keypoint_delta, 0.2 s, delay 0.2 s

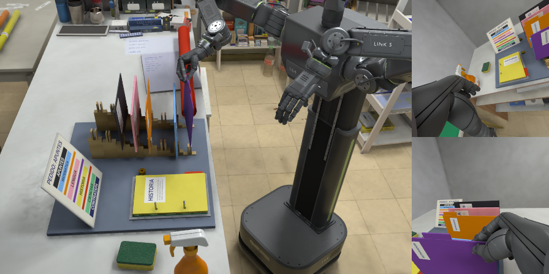R -56 778 1182, -8 65 -75, -100 -9 3, 0, tips 12 34 104, 20 41 105, 5 43 105, -9 34 48, -18 35 44. L 236 683 895, 0 100 0, 80 0 60, 81, tips 13 10 103, 18 -89 104, 3 -90 105, -11 -90 102, -24 -88 86. Base. Camera 990, 1 66 75, 100 -1 0

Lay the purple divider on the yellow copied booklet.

R501409498501474480501475481t509542469i491477486m497478485r500501499l500500499 L500500500500500500500500500 B500500500
